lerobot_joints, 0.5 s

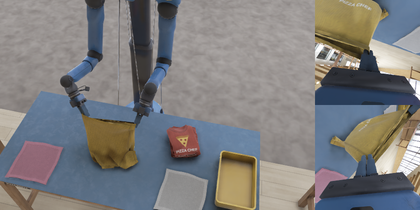R joints 9 10 97 40 -83 13, 585 -151 278, 44 57 -69, 14 72 68, 6. L joints -3 0 108 12 -61 2, 591 149 280, 72 -22 -66, 9 97 -22, 3. Torso joints 841. Base. Camera 1574 471 1691, -63 -13 -77, -21 98 1
{"right_j1.pos": 8.7, "right_j2.pos": 9.8, "right_j3.pos": 97.4, "right_j4.pos": 39.6, "right_j5.pos": -82.8, "right_j6.pos": 13.3, "right_grip.pos": 7, "left_j1.pos": -2.9, "left_j2.pos": 0.4, "left_j3.pos": 108.1, "left_j4.pos": 11.8, "left_j5.pos": -61.4, "left_j6.pos": 2.1, "left_grip.pos": 3, "t1.pos": 840.9, "forward.pos": 0.0, "left.pos": 0.0, "turn_left.pos": 0.0}

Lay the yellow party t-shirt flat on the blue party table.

{"right_j1.pos": 8.9, "right_j2.pos": -0.9, "right_j3.pos": 101.4, "right_j4.pos": 36.1, "right_j5.pos": -82.5, "right_j6.pos": 5.0, "right_grip.pos": 4, "left_j1.pos": -4.7, "left_j2.pos": -12.0, "left_j3.pos": 110.1, "left_j4.pos": 9.8, "left_j5.pos": -53.3, "left_j6.pos": 2.2, "left_grip.pos": 0, "t1.pos": 840.9, "forward.pos": 0.1, "left.pos": 0.0, "turn_left.pos": 0.0}
